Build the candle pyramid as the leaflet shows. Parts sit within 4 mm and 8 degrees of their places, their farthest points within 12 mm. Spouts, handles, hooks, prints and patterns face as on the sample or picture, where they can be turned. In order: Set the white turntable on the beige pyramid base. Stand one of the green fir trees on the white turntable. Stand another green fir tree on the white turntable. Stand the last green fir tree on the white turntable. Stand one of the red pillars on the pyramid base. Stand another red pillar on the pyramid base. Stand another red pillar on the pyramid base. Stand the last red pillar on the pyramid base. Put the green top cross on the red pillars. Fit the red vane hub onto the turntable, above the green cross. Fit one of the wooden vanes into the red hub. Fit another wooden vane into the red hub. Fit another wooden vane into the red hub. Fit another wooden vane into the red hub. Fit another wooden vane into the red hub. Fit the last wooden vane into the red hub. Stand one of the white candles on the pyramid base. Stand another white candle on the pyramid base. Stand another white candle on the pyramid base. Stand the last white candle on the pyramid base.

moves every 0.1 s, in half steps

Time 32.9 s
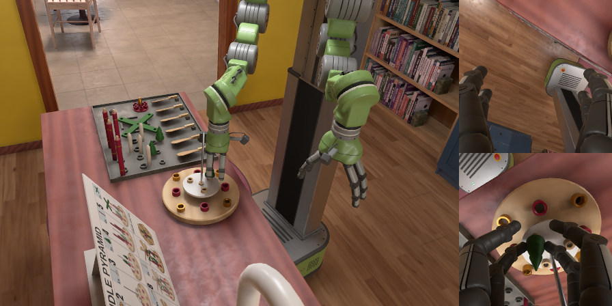C537 R502699488498600495496495400038t518473647i518527646m482519649r482481649e516642567 L573661435500600499423500564126t518574647i518426647m482426647r482574647e579623509

hold
R497510501m500495499r500505499
R496504500500500500500m500500501r500501500
Rt500499500i500501500m500501500r500499500
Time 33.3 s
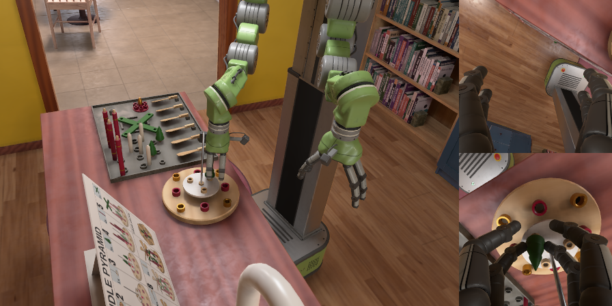C537 R502699488497600495496495400038t518473647i518527646m482520650r482479649e516642567 L573661435500600499423500564126t518574647i518426647m482426647r482574647e579623509

R497502501t500498500i500502500m500502500r500499500
R506492502t500497500i500503500m500502499r500498499
R516482502500502500500t500496500i500504500m500503499r500498499
R536480502500506500500t500498500i500502500m500503499r500497499
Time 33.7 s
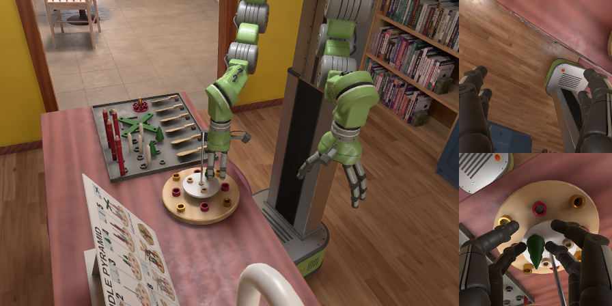C537 R504697488497600495496495400043t518470647i518529647m482522649r482478649e517642568 L573661435500600499423500564126t518574647i518426647m482426647r482574647e579623509

R549484507501510498500t500501500i500499500m500505498r500494499
R551492534503516499500t500503500i500497500m500506498r500495499
R537496563503524499500t500504500i500497500m500504498r500497499
R500502586503528499500m500501499
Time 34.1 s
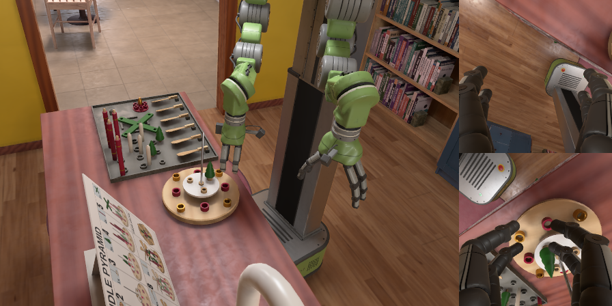C537 R514694494497600496485495401040t518472647i518528646m482528647r482473647e521644574 L573662435500600500423500564126t518574647i518426647m482426647r482574647e579623509

R458506593502530496500t500501500
R419508588502530496500
R397510577503530497500
R390510570503528497500e484508534
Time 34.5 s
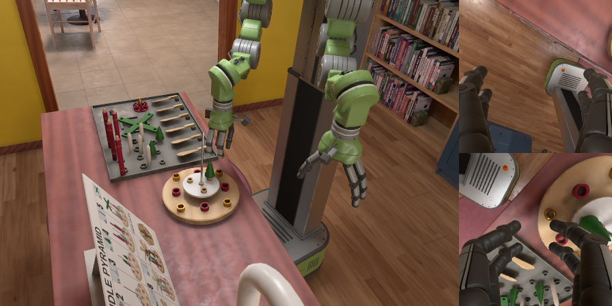C537 R501694513498600497464496407038t518473647i518527646m482527647r482473647e519647588 L573661435500600499423500564126t518574647i518426647m482426647r482574647e579623509

R388510569503528499500e485508531
R390508570503530499500e487506527
R389506571503530499500e487500523
R392508570503528499500e486500518
